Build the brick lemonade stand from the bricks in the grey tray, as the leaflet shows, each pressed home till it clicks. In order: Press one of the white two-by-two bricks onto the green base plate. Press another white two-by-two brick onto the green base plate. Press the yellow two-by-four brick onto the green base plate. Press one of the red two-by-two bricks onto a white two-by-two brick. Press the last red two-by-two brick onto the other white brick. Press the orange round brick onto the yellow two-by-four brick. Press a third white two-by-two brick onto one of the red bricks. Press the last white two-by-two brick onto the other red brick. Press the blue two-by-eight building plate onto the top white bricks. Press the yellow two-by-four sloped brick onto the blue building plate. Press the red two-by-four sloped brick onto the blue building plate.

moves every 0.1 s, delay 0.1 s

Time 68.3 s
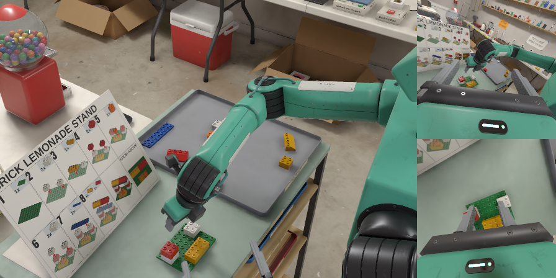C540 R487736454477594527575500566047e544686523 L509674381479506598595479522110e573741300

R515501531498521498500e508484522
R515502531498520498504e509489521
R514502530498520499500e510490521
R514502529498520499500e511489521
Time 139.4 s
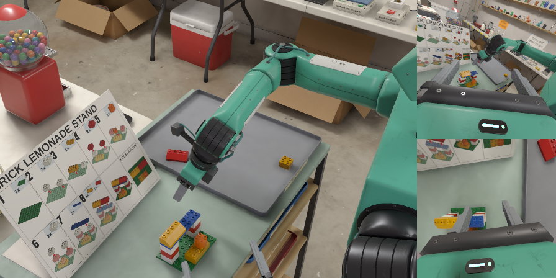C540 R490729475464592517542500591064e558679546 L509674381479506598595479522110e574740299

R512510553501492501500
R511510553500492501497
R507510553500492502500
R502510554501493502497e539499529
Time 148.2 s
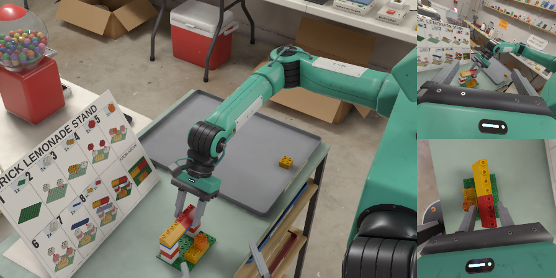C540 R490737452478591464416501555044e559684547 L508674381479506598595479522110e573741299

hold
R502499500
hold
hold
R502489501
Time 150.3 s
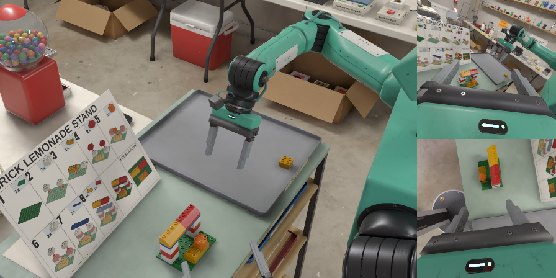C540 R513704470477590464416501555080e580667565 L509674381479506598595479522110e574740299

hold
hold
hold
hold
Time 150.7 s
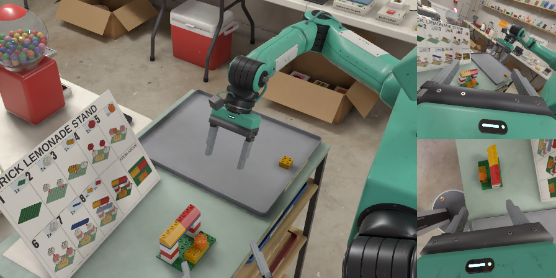C540 R513704470477590464416501555080e580667565 L509674381479506598595479522110e574740299

hold
hold
hold
hold
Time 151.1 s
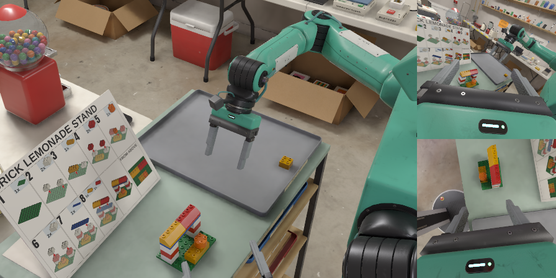C540 R513704470477590464416501555080e580667565 L509674381479506598595479522110e574740299

done
